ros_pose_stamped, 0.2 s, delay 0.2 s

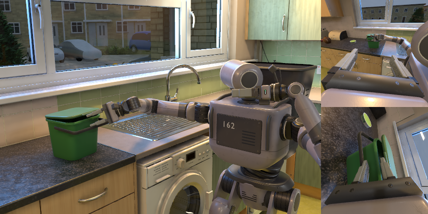R 532 -546 184, 72 -62 -32, 7 -39 92, 35. L 303 83 344, 30 -95 -10, -94 -27 -20, 94. Camera 1486 739 586, -73 -65 -21, -66 75 -1
right_pose: {position: {x: 0.5315, y: -0.5456, z: 0.1843}, orientation: {x: 0.775, y: 0.241, z: 0.308, w: 0.496}}
right_gripper: {position: 0.0355}
left_pose: {position: {x: 0.3033, y: 0.0829, z: 0.3436}, orientation: {x: 0.550, y: -0.498, z: 0.578, w: 0.340}}
left_gripper: {position: 0.0940}

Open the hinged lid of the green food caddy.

right_pose: {position: {x: 0.5347, y: -0.5614, z: 0.2352}, orientation: {x: 0.776, y: 0.240, z: 0.306, w: 0.497}}
right_gripper: {position: 0.0360}
left_pose: {position: {x: 0.3036, y: 0.0830, z: 0.3435}, orientation: {x: 0.550, y: -0.498, z: 0.578, w: 0.340}}
